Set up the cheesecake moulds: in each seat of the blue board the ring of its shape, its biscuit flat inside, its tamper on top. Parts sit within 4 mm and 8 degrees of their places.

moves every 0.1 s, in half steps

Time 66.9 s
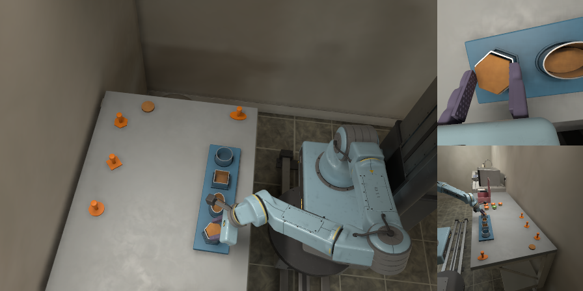C558 R518807373443582507512500599043e618741336

hold
hold
hold
R500500500500500500510
hold
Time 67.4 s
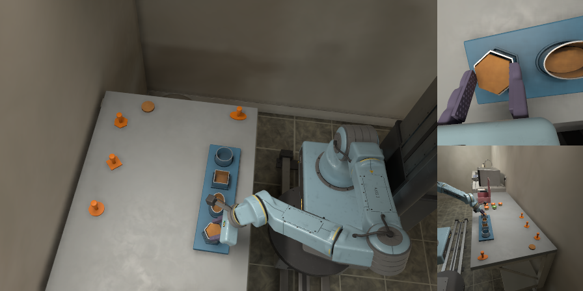C558 R518807373443582507512500599043e618742336

R500500503
R500496503
R500496503
R501498502500500500492
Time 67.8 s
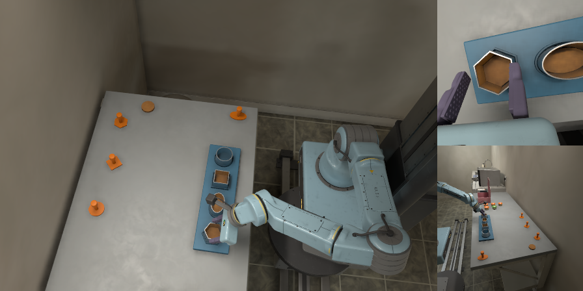C558 R518807373443582507512500599053e618742336

hold
hold
hold
hold
hold
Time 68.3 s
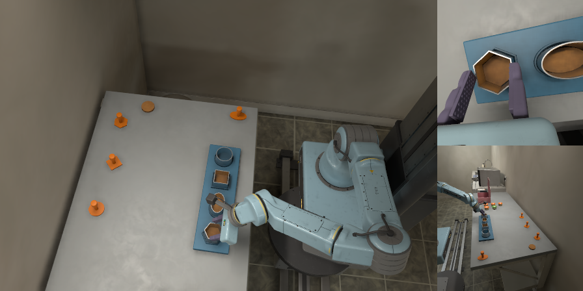C558 R519807373443582507512500599045e618741336

R495492510500500500514
R488484526
R477484552
R465488576500502497500
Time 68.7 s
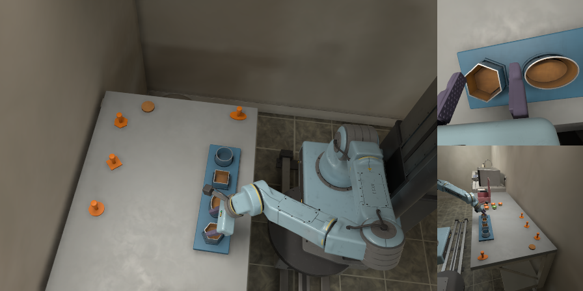C558 R515804381443582507512500599059e613738338

R457492591e410480528
R456494592499500498500e407484533
R454494596e404484542
R454496596500500497500e405482549
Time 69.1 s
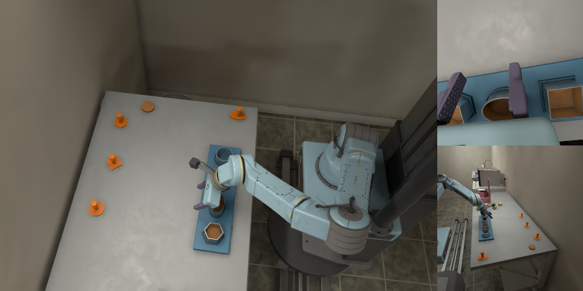C558 R506803399444582507513500599059e593734345

R457496596e407486552
R458498595
R455498595500502500500
R455500595500502497500
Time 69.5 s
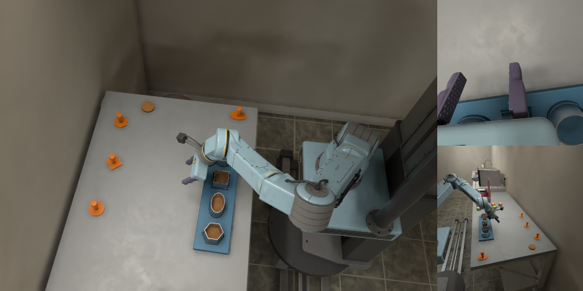C558 R496802420445583507513500599059e573732357

R457500596
R455500598499502498500e424504571
R457500594e430508572
R455500595e434508576
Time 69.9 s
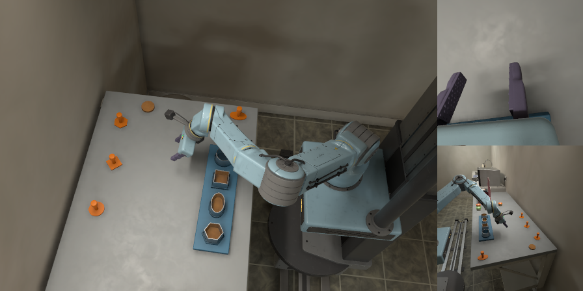C558 R486802441446584508514500599059e556732373

R455500595499500498500e439510580
R455502595500500497500
R457502596
R457502594
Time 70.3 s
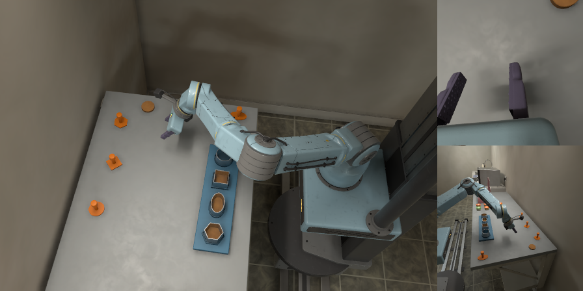C558 R475803464447584508514500599059e543735392

R455504595500502500500
R455506595499502498500e457532588
R457506594
R459506589
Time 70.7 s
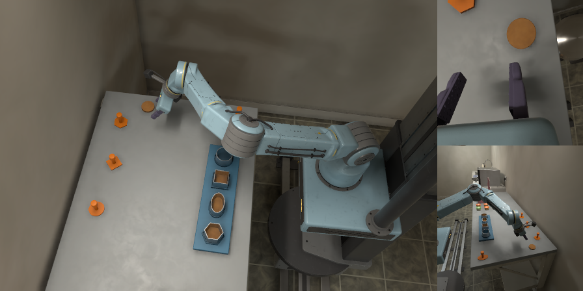C558 R465804485448585508515500599059e534741411

R465506576502500499500
R470508560
R479510540500500500500
R488510526
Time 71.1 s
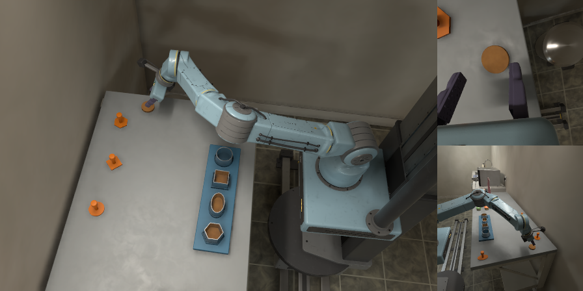C558 R459806497449585508516500599059e530746426

hold
hold
hold
R498500501
